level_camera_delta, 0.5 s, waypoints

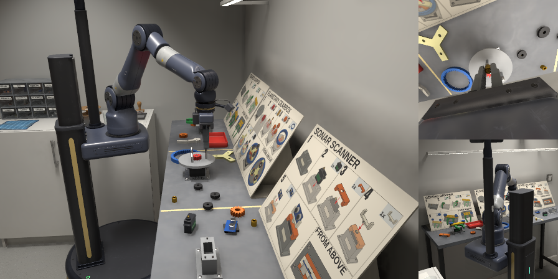R -16 409 1110, -1 100 1, 6 1 -100, 14. Base. Camera 529, 0 33 94, 100 1 0

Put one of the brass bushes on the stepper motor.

R500501502500500500486
